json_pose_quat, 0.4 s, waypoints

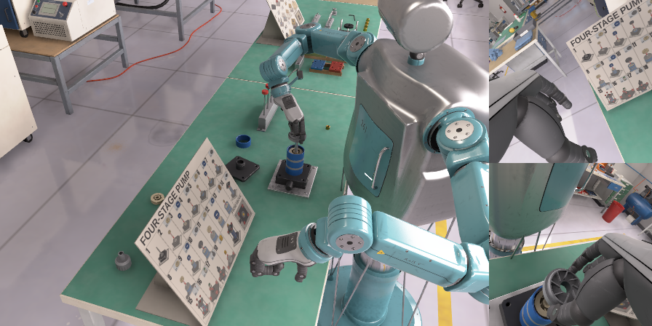R 263 -217 988, -18 0 -98, -8 100 1, 33, tips 15 13 124, 15 79 125, 6 44 63. L 506 386 1108, -5 -13 -99, -94 34 0, 44, tips 15 -6 124, 15 -87 125, 6 -44 74. Base. Camera 683 884 1783, -17 -77 -62, -98 22 0
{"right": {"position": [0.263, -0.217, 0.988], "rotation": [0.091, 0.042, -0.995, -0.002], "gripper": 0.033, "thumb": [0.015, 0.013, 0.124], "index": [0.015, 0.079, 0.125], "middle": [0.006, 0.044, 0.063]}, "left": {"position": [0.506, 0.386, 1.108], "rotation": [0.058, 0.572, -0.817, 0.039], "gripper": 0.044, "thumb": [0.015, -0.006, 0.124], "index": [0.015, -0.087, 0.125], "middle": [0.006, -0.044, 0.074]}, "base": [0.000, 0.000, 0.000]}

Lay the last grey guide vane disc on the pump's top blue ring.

{"right": {"position": [0.263, -0.217, 0.953], "rotation": [0.091, 0.043, -0.995, -0.005], "gripper": 0.018, "thumb": [0.016, 0.030, 0.122], "index": [0.016, 0.063, 0.122]}, "left": {"middle": [0.006, -0.043, 0.074]}}
